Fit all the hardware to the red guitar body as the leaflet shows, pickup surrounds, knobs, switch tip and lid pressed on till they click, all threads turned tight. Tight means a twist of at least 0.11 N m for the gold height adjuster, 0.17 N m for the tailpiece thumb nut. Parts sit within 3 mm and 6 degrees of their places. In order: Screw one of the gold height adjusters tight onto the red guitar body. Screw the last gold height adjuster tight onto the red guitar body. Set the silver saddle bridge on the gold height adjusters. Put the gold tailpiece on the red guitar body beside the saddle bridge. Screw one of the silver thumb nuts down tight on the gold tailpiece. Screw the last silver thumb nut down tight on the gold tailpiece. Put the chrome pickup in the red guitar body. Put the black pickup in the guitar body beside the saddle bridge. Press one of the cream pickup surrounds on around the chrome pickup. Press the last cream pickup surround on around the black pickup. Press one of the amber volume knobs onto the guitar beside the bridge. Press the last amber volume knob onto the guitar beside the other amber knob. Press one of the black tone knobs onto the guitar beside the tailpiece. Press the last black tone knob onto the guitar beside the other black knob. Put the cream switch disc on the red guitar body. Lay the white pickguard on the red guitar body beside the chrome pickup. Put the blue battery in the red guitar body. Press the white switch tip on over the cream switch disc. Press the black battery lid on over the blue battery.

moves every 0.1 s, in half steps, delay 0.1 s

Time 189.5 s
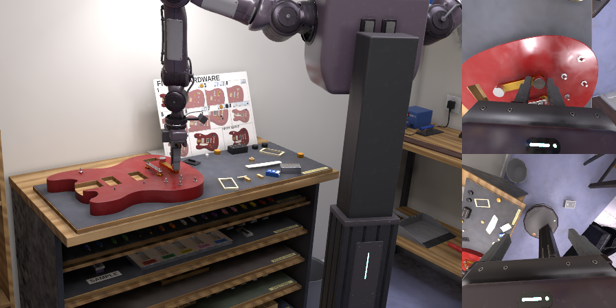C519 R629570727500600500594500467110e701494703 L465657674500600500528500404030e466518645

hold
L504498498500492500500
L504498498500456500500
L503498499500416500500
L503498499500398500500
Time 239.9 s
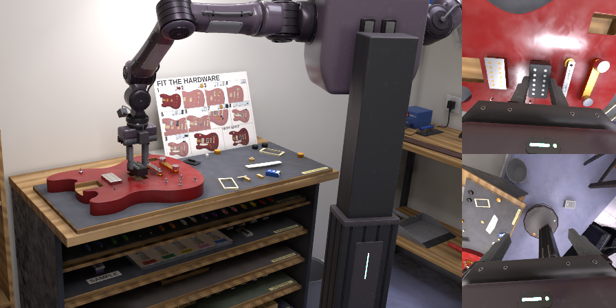C519 R629570727500600500594500467110e701494703 L437656666500600500581500559037e469536621

hold
hold
hold
hold
hold
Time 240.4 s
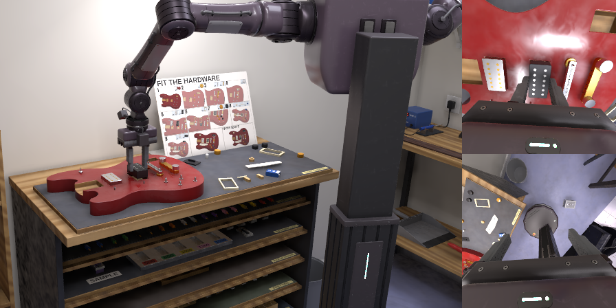C519 R629570727500600500594500467110e701494703 L437657665500600500581500558037e469536621

hold
L504496498
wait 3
L501498498
L499500497
L502504497
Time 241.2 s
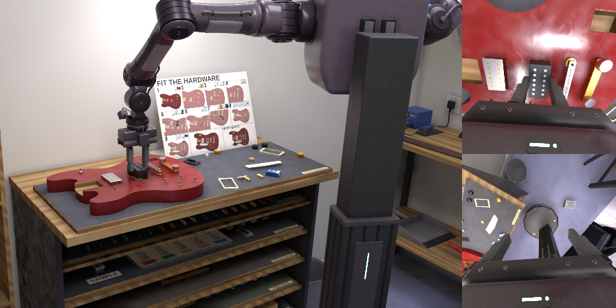C519 R629570727500600500594500467110e701494703 L437657665500600500581500558037e469536621

L504506498
L503508499
L501508498
L501508498
L501508498
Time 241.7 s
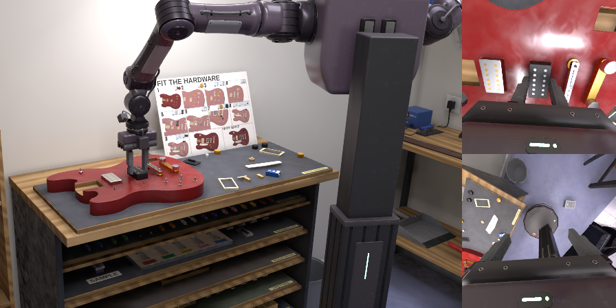C519 R629570727500600500594500467110e701494703 L437660665500600500581500558037e468537623

L501506498
L501504498
L503502499
hold
hold
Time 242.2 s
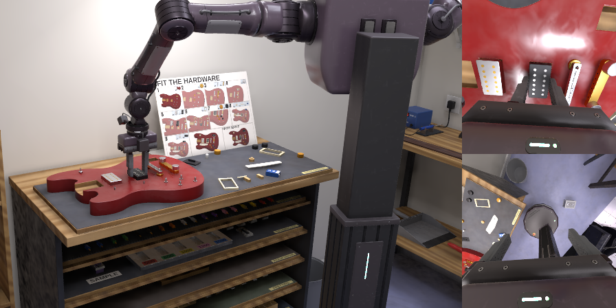C519 R629570727500600500594500467110e701494703 L437661665500600500581500558037e468537624

hold
hold
L501498498500500500500
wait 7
L501498498500500500510
L501498498500500500508
hold
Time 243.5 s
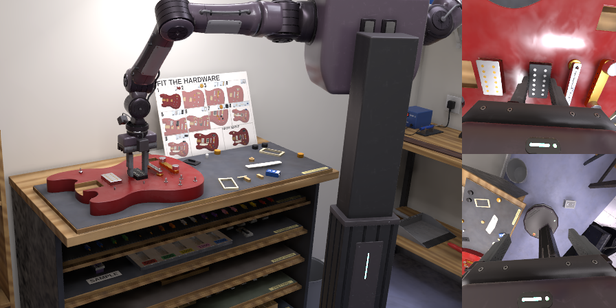C519 R629570727500600500594500467110e701494703 L437661665500600500581500558037e468537624

hold
hold
hold
hold
hold
L503482499
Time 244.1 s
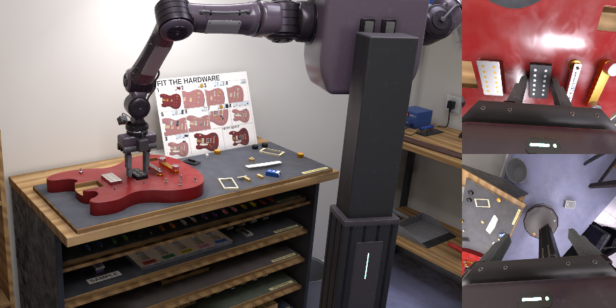C519 R629570727500600500594500467110e701494703 L437661665500600500581500558045e468537624

L507466500499500502516
L527454504499502502500
L552450509500506500500
L580466513500512500500
L603486519500516500500e508496484
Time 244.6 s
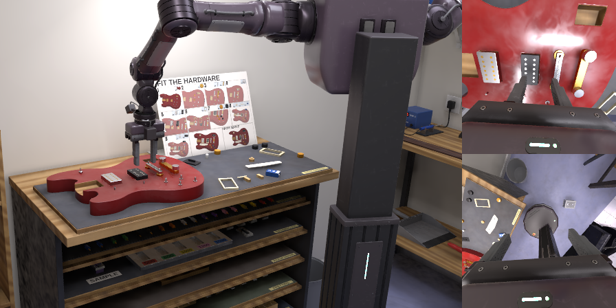C519 R629570727500600500594500467110e701494703 L447651667500600500584501554059e471533615

L611496522500518500500e504504491
L611500522500518500500
L611500522500518500500
L613500519499518497500
L614500521501518498500
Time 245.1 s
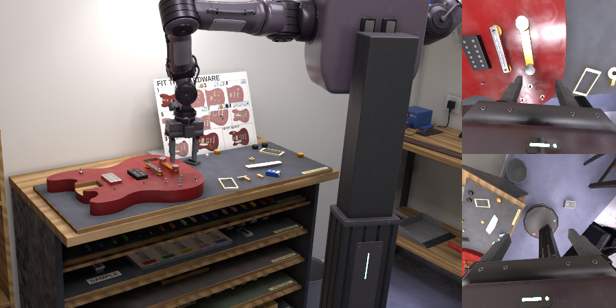C519 R629570727500600500594500467110e701493703 L478651674500600500592501539061e471534617

L612506520500518500500
L609516521500516500500
L603528519500516500500
L579546515500512500500
L549558509
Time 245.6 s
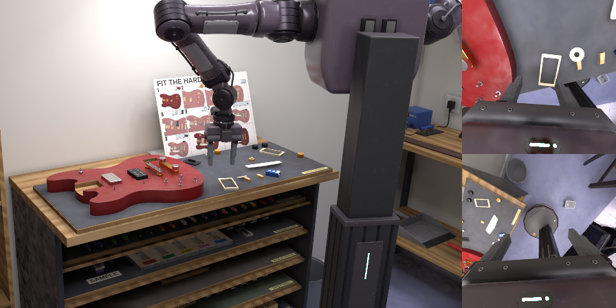C519 R629570727500600500594500467110e701493703 L505658679499600499597501525061e465541637

L522552503
L507536497501500498500
L502516497
hold
hold
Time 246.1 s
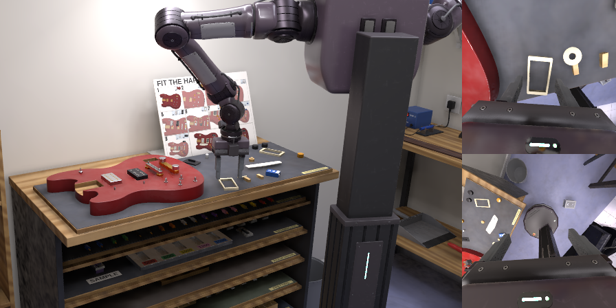C519 R629570727500600500594500467110e701493703 L508666680500600500597500525061e464546644

hold
L500500500
hold
L501506498
L499518497
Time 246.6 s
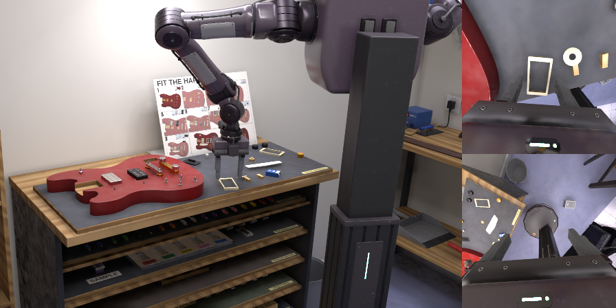C519 R629570727500600500594500467110e701493703 L508667680500600500597500525061e464546645

L499526497
L501524498500502500500
L501516498
hold
hold
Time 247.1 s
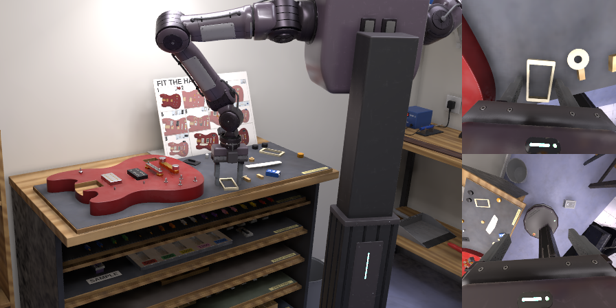C519 R629570727500600500594500467110e701493703 L508672680500600500597500524061e465548648

hold
L503498499500500500460
L503498499500500500460
L500500500500500500460
hold
